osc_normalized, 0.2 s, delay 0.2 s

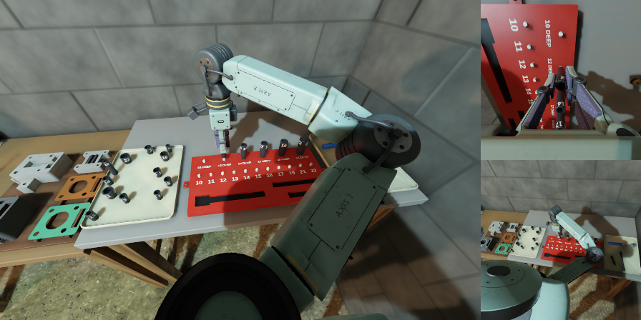R 659 -22 83, 0 0 -100, 100 -2 0, 16. Base. Camera 235 -13 460, 68 -11 -73, -16 -99 0

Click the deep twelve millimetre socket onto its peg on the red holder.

[-0.006, 0.002, -0.046, 0.000, 0.000, 0.000, 1.00, 0.000, 0.000, 0.000]
